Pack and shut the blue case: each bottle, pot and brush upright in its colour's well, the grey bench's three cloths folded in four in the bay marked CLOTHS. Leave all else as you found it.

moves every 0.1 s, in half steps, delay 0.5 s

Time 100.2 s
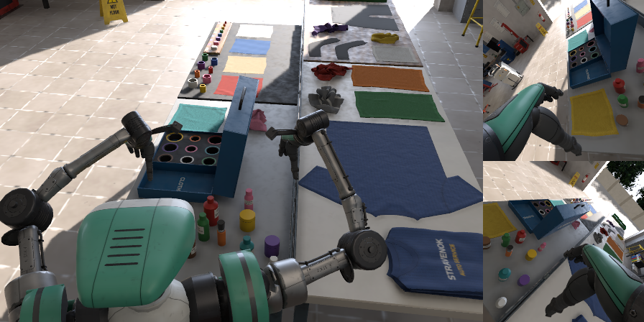C535 R533694526500600501476499597096t515488623i521606624m504606625r487607622l472604602e572703449 L431697528499600500524500403096t515512623i521394624m504394625r487393622l472396602e371682459

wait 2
Ri501500500r500489501l500498501
Ri502500500m501500500r500458494l502476507
Rm502500500r502436467l506446496
Rm502500500r503449447l507439468
Ri501500500r502476456l504462454
Rl502488463
Rl500500483
Ri500498501r500501495l501500494
R498504496t500506501i500491501m500494500
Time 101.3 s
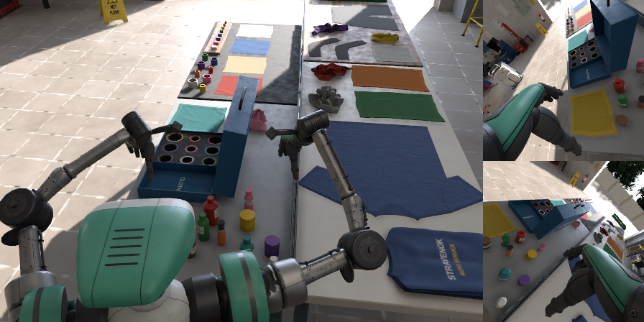C535 R533694526500600501476499597096t515488623i523605624m505606625r488563614l474578609e572703449 L431697528499600500524500403096t515512623i521394624m504394625r487393622l472396602e371682459

R497512493t500511501i500486501m500488500
R494522487t500511501i500488500m500488500
R493532481t500513500i500490499m500488500
R491546476t500512500i500496500m500489500
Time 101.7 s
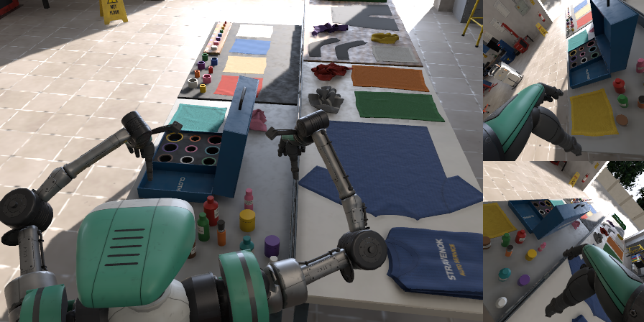C535 R533694526500600501476499597096t515488623i524605624m506606625r490539570l479539562e572703449 L431697528499600500524500403096t515512623i521394624m504394625r487393622l472396602e371682459

R488558470t500506500i500495500m500495500
R486566465t500504500m500495500
R486572460t500504500i500496500m500499500
R483574459t500512500i500494500m500495500r500500497l500501498
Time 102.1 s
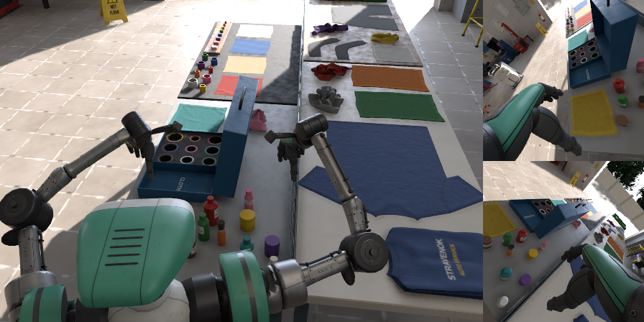C535 R532696524500600501476499597081t515498624i524592626m506596625r490540566l479539559e573704446 L431697528499600500524500403096t515512623i521394624m504394625r487393622l472396602e371682459

R483574459498500501500t500503500i500498500m500498500r500500499l500501500
R484574461t500498500i500501500m500499500r500500501l500500501e501510442
R486576465e499510443
R490574474500502500500r500500501e499508447
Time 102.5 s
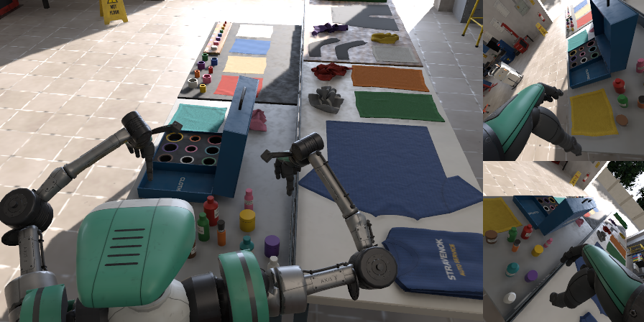C535 R530708518500600501476499597064t515507624i523585625m506587625r490540566l479539559e576706435 L431697528499600500524500403096t515512623i521394624m504394625r487393622l472396602e371682459

R493574481
R498566490t500499500
R498556496
R500542500
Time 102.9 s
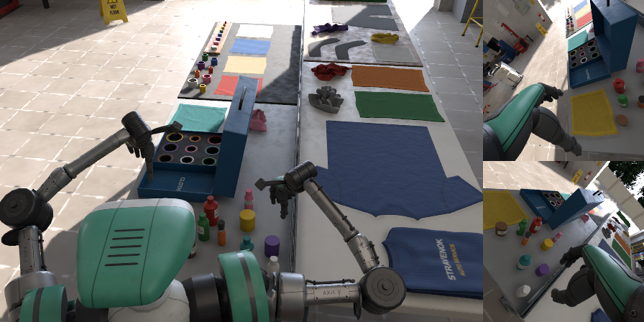C535 R526725510500600500476500597055t515513624i523582625m506583625r490540565l479539559e577708420 L431697528499600500524500403096t515512623i521394624m504394625r487393622l472396602e371682459

R500528500
R500514500
hold
R500500500
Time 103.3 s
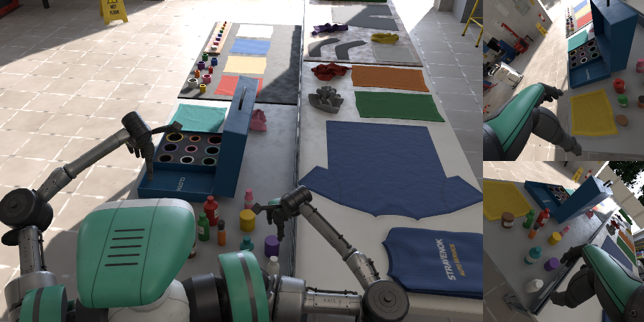C535 R525740505500600500477500597059t515510624i523584625m506584625r490540566l479539560e576708411 L431697528499600500524500403096t515512623i521394624m504394625r487393622l472396602e371682459

hold
Rt500501500i500499500m500499500
R500506500
R500514500t501511499i500495500m500495499r500500498l500500499
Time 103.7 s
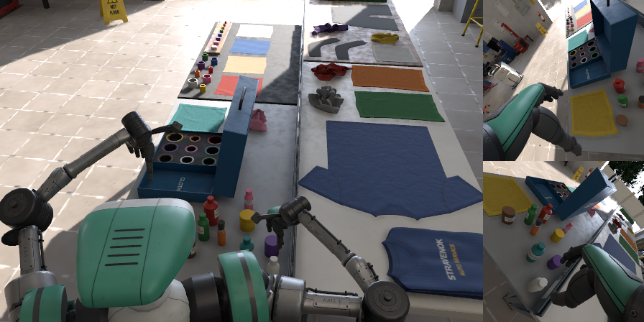C535 R525747505500600500477500597059t515509624i523584625m506584625r490540566l479539560e576708410 L431697528499600500524500403096t515512623i521394624m504394625r487393622l472396602e371682459

R501528497t500503500i500497500m500497500r500500499l501500500
R501542497t500508500i500496500m500496500l500500499e500504491
R501554497t501518497i499490499m500490498r500500498l500501498
R501560497t500499500i500499500m500499500r500500501l500500501
R501558497r500500501l500500501
R499548498
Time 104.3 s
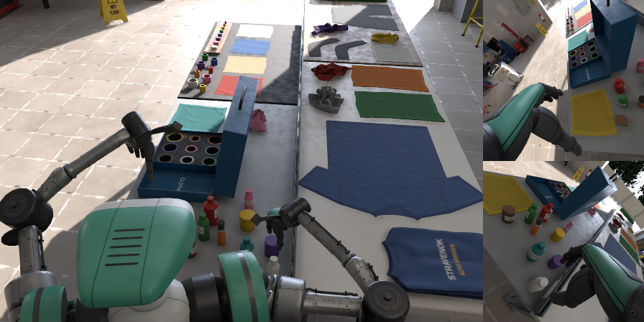C535 R525749505500600500477500597055t515512624i523582625m506582625r490540566l479539560e576707410 L431697528499600500524500403096t515512623i521394624m504394625r487393622l472396602e371682459

R499538498
R500532500
R500526500m500501500
R500522500
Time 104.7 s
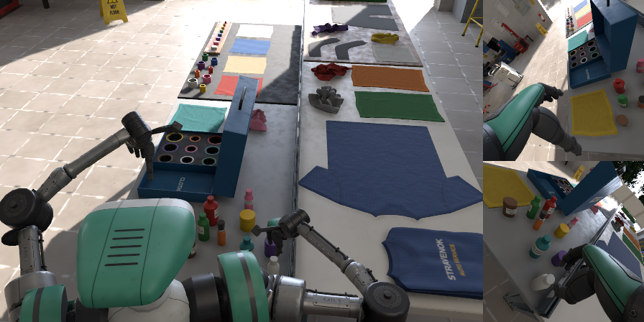C535 R525760505500600500476500597034t516526623i523574625m506574624r490540565l478539558e576707409 L431697528499600500524500403096t515512623i521394624m504394625r487393622l472396602e371682459

R500514500
hold
hold
hold
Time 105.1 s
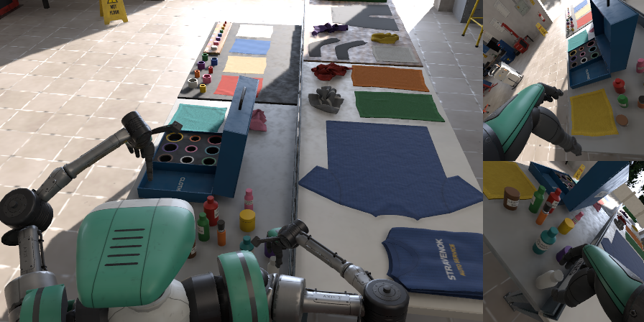C535 R525769505500600500476500597049t515515624i523579625m506579625r490540566l478539560e576706410 L431697528499600500524500403096t515512623i521394624m504394625r487393622l472396602e371682459

hold
hold
R500498500
hold
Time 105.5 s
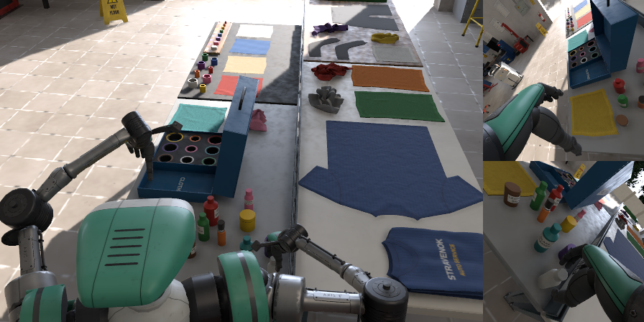C535 R525773505500600500476500597050t515515624i523579625m506579625r490540566l478539560e576706411 L431697528499600500524500403096t515512623i521394624m504394625r487393622l472396602e371682459

hold
Rt500501500
Rt500505500i500495500m500495500
hold
Rt500505500i500495500m500495500
Rt500504500i500495500m500495500
Rt500504500i500495500m500495500
Rt500504500i500495500m500495500
Rt500504500i500495500m500495500
Rt500504500i500495500m500495500
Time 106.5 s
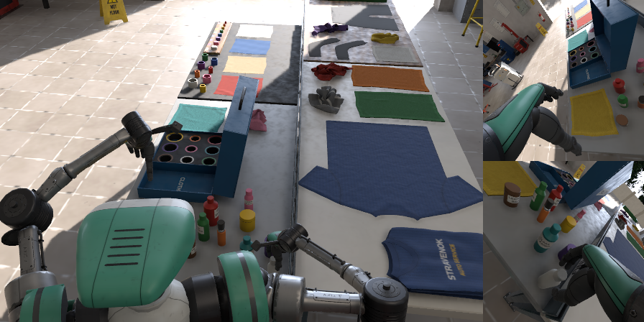C535 R525772505500600500476500597043t515518624i523575625m506576625r490540566l478539560e576706411 L431697528499600500524500403096t515512623i521394624m504394625r487393622l472396602e371682459

Rt500504500i500495500m500495500
Rt500504500i500495500m500495500
Rt499504500i500495500m500495500
Rt499502500i500499500m500495500
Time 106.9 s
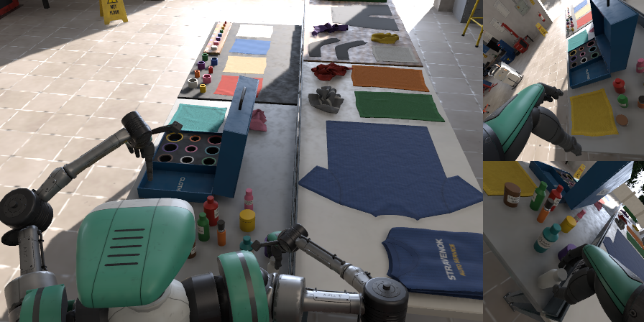C535 R525772505500600500476500597032t515523624i523569625m506570625r490540566l478539560e576706411 L431697528499600500524500403096t515512623i521394624m504394625r487393622l472396602e371682459

Rt500499500m500495500
Rt500502500i500497500m501500500
Rt501509498i499494499m500498499r500500499l501500499
Rt501515496i499492498m500496498r500500497l501500497
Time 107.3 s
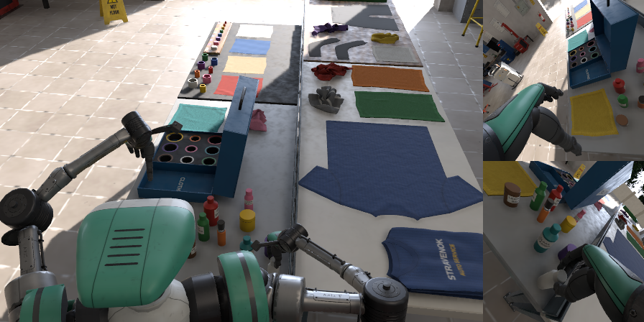C535 R525772505500600500476500597022t516527624i524564626m506564625r490540566l478539560e576706411 L431697528499600500524500403096t515512623i521394624m504394625r487393622l472396602e371682459

Rm500495497
Rt501514496i499491497m500494497r500500497l501500497
Rr500500497l501501498
Rt502514497l501501498
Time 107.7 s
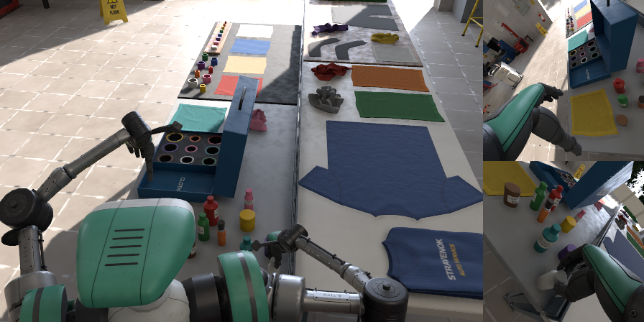C535 R525772505500600500476500597020t515526625i524563626m506560626r490540566l478539560e576706411 L431697528499600500524500403096t515512623i521394624m504394625r487393622l472396602e371682459

R500498500r500500497l500500498
hold
Rt503514496r500501497l500500498
R500494500
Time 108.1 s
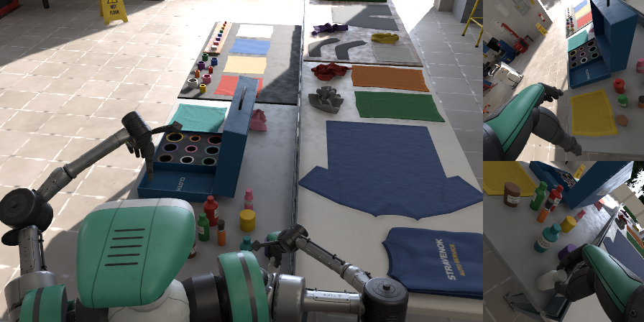C535 R525772505500600500476500597017t514529624i524562626m506560625r490540563l479539557e576706411 L431697528499600500524500403096t515512623i521394624m504394625r487393622l472396602e371682459

R500484500e501504493
R500474500r500501498l500501498e500504491
R499466498e498504492
R499454498t503514496i498490497e498504492
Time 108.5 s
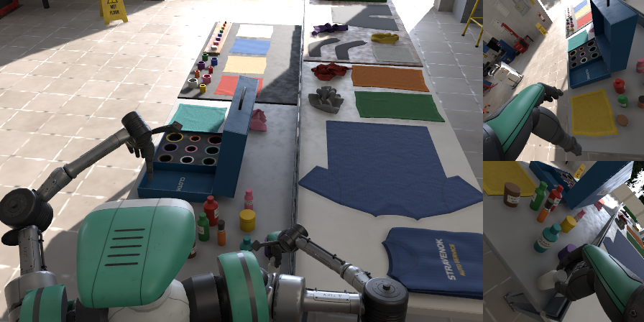C535 R525772505500600500476500597017t514529625i524562626m506560625r490540560l479540554e576706411 L431697528499600500524500403096t515512623i521394624m504394625r487393622l472396602e371682459

R500440500t503516495i498489496m499493497r499501499l500501499e498504492
R498428505t504518494i498488496e501504502
R496420511r499501499e503508516
R494416525i497488496m500494498r500501500
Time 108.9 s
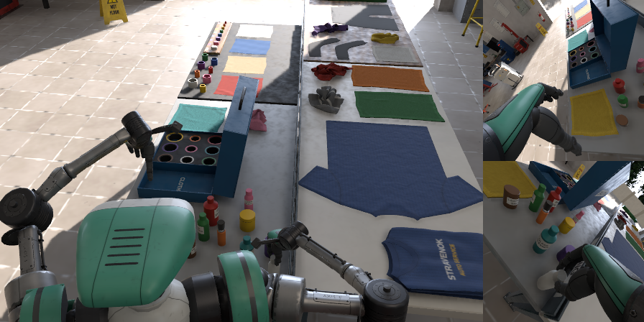C535 R525769505500600500477500597017t515529624i524562626m506560625r490541558l479540552e576707410 L431697528499600500524500403096t515512623i521394624m504394625r487393622l472396602e371682459

R489420538t503518495m500495498
R486428549
R485436556
R485448553
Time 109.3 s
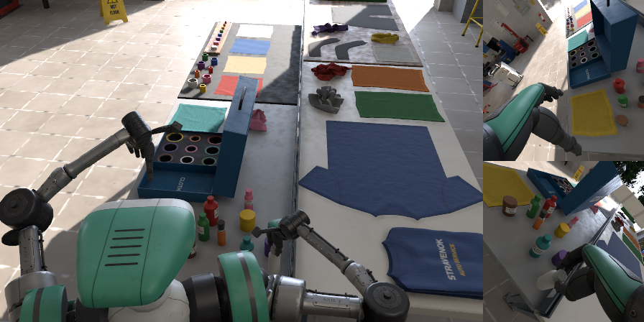C535 R525757505500600500477500597016t515530624i525562626m506559624r490542556l478542551e576708409 L431697528499600500524500403096t515512623i521394624m504394625r487393622l472396602e371682459

R488456545 L499498498
R491468533
R493478523
R497486512
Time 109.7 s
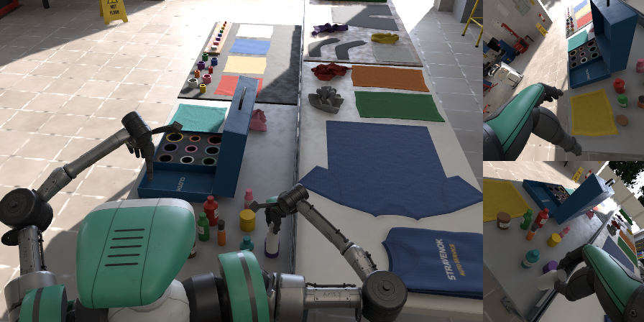C535 R523738514500600500477500597016t515530624i524562626m506558624r490543556l478542551e577707424 L431697528499600500524500403096t515512623i521394624m504394625r487393622l472396602e371682459

hold
R500498500
hold
hold
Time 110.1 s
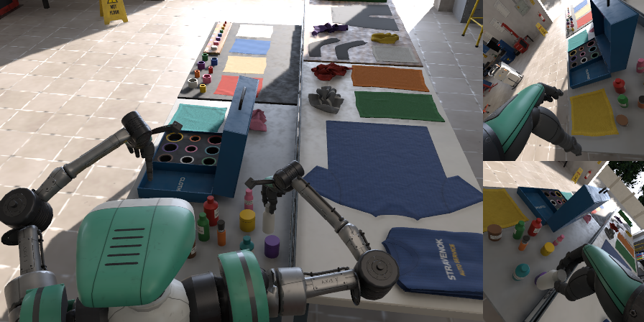C535 R520731522500600500476500597016t515530624i524562626m506558624r490543556l478542551e576707434 L431697528499600500524500403096t515512623i521394624m504394625r487393622l472396602e371681459

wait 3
R501500497
hold
R500500500
hold
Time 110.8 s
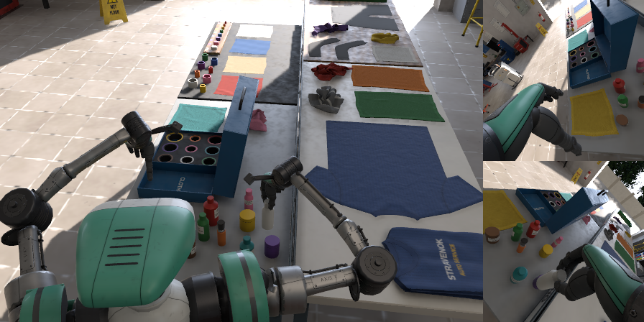C535 R520729524500600500477500597016t515530624i524562626m506558624r490543556l478542551e576707436 L431697528499600500524500403096t515512623i521394624m504394625r487393622l472396602e371682459

B500500499
Rt502518495i498487496m500496499 B500500492
B500500480
B500500466
B500500454
B500500444
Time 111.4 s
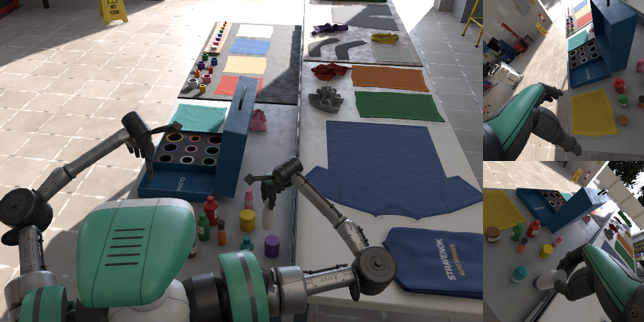C535 R520729524500600500477500597016t515530624i524562626m506558624r490543556l478542551e576707436 L431697528499600500524500403096t515512623i521394624m504394625r487393622l472396602e371682459

Ri497486495m500495498 B500500435
B500500429
B500500425
B500500425
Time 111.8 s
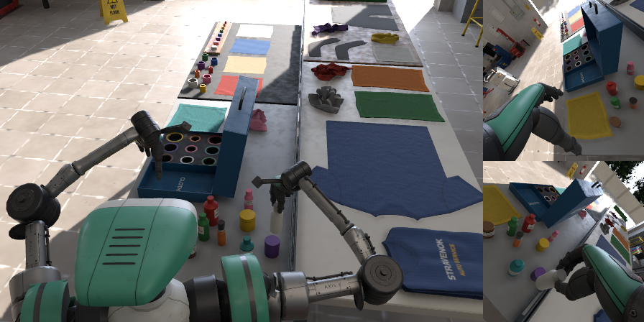C535 R529729519500600500484500599016t515530624i525563626m506559625r490543556l478542551e578707429 L440697529499600500517500401096t515512623i521394624m504394625r487393622l472396602e375682463

B500500426
B500500430
B500500437
B500500446
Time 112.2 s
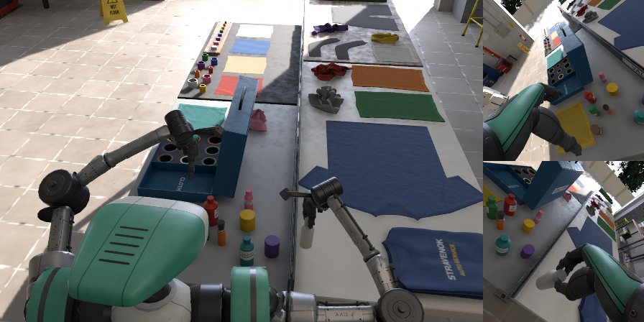C535 R552729502500600500504500600016t515530625i525562626m506559625r490543556l478542551e581707405 L467697529499600500497500400096t515512623i521394624m504394625r487393622l472396602e389682477

B500500457
B500500469
B500500483
hold
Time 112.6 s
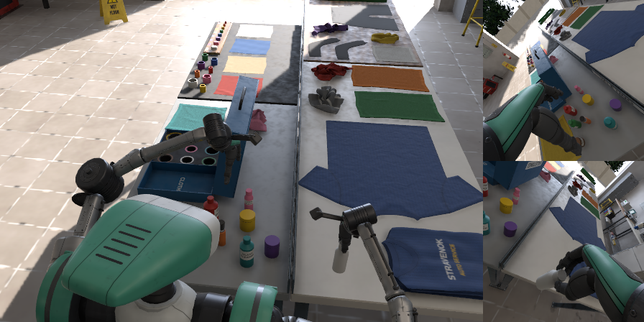C535 R572729478500600500525500597016t515530625i525562626m506559625r490543556l478542551e580707376 L495697523499600500475500403096t515512623i521394624m504394625r487393622l472396602e408681489

hold
hold
hold
hold
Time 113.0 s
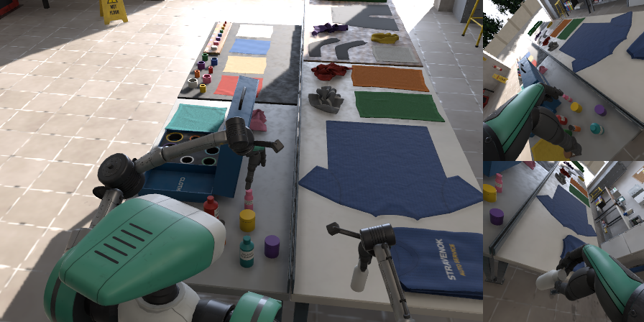C535 R581729463500600500536500593016t515530625i525562626m506559625r490543556l478542551e576707359 L509697517499600501464500407096t515512623i521394624m504394625r487393622l472396602e421681494

hold
Li501500500r500507501l500501500
Li502500500m501500500r500533498l502518507
Lm502500500r502561474l505549500
Rt504517495i497485495 Li502500500r502555453l507563474
Lr504531452l505544455
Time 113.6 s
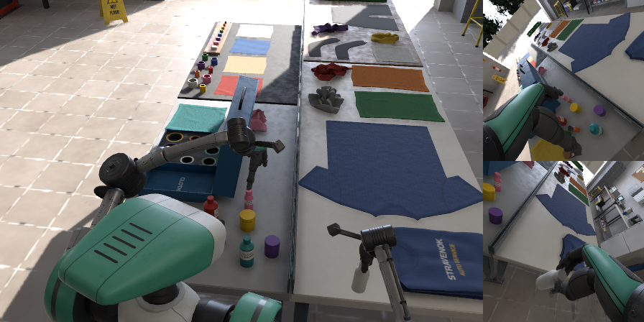C535 R581729463500600500536500593016t515530625i525562626m506559625r490543556l478542551e576707358 L510697517499600500464500407096t515512623i521394624m504394625r487393622l472396602e421681494

Lr502506471l503515461
Lr500501488l501501482
Lr500500494l501500493
L501504502t500495501i500508501m500505500l501500496
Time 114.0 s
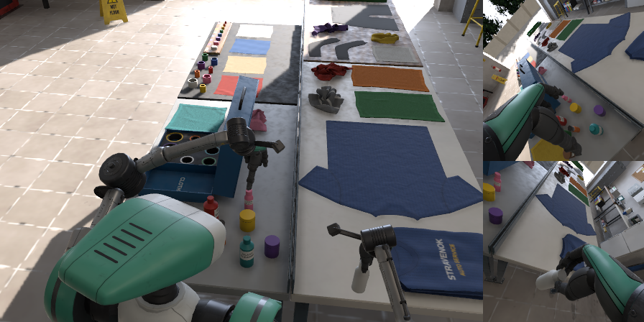C535 R581729463500600500536500593016t515530625i525562626m506559625r490543556l478542551e576707358 L510697517499600500464500407096t515512623i523395624m505394625r486444609l473431608e421682494

L504512505t500490501m500511500
L510524511500498500500t500492501i500507500m500505500
L517538516t500494500i500503500m500505500
L522552523500498500500t500496501i500502500l500500499
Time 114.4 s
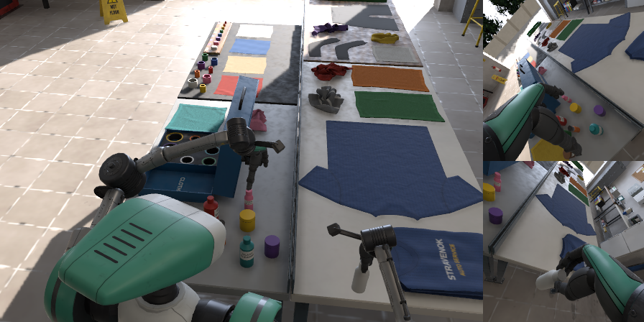C535 R581729463500600500536500593016t515530625i525562626m506559625r490543556l478542551e576707358 L510697517499600500464500407096t515512623i524395624m506394625r490460568l478461564e421682494

L527566529500496500500t500491501i500505501m500506500r500500498l500500498
L532576534500496500500t499500500i500501500m500502500r500500501l500500499
L534580535499496498500t500502499r500500501
L532582536501494497500l500500501
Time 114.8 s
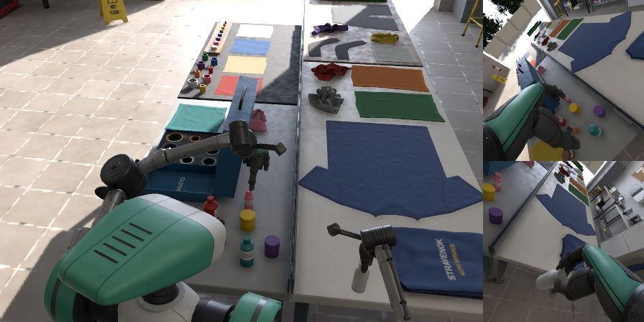C535 R581729463500600500536500593016t515530625i525562626m506559625r490543556l478542551e576707358 L511701518500600500465500406086t515503624i524403625m506402625r490460566l479461560e422683495

L532582534502494499500i500499500
L527584529t500501500
L522588523502498499500
L516592515
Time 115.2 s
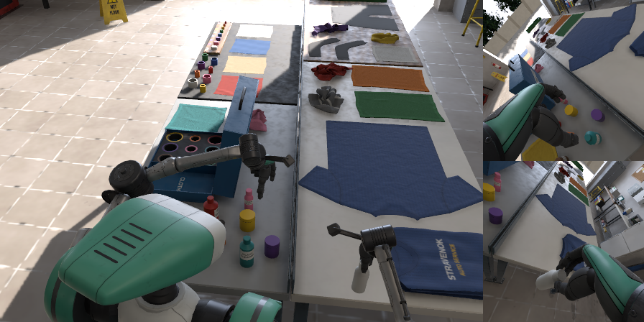C535 R581729463500600500536500593016t515530625i525562626m506559625r490543556l478542551e576707358 L518715525499600500467500406077t515498625i524406626m506406625r490460565l479461559e426688495

L508590507
L502584504
L498570501
L499554498
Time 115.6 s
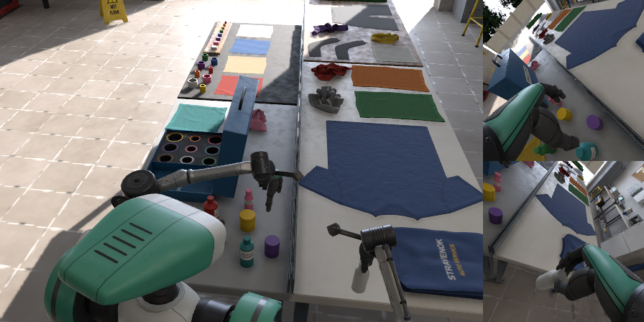C535 R581729463500600500536500593016t515530625i525562626m506559625r490543556l478542551e576707358 L524734532499600500470500405082t515502624i524405625m506405625r490460566l478461560e432696495

L499536498
L499522498
hold
Ri496485494m501497498 L500502500
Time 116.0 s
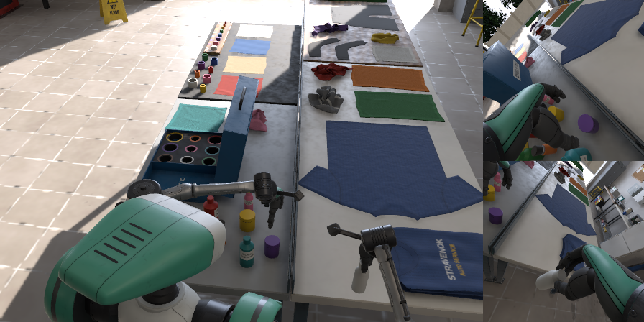C535 R581729463500600500536500593016t515530625i525562626m506559625r490543556l478542551e576707358 L526753534500600500470500405082t515502624i524405625m506405625r490460566l478461560e433705496

hold
hold
L498508501t500498500
L498518501t500492501i500503500m500503500r500500499l501500499
